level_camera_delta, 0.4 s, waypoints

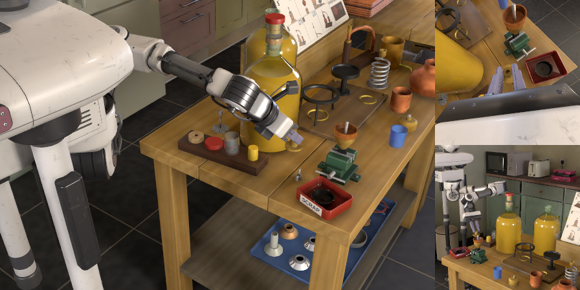R 179 664 1013, 60 72 35, 50 1 -87, 19. Base. Camera 802, -1 56 83, 100 1 0

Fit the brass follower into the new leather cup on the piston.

R572440518501498500497 B500500500
